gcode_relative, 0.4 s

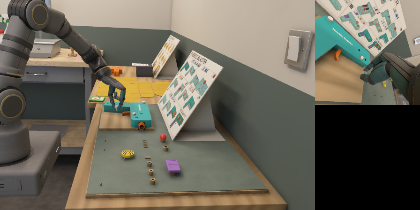R 370 268 88, -2 -19 -98, 93 -36 5, 2, tips 13 29 104, 13 49 105, 6 37 53. Base. Camera 402 -820 442, 11 95 -30, 99 -10 5

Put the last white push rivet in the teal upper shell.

G91 G1 X-27.8 Y92.6 Z0.5 A-0.4 B0.0 C1.4 S0.0
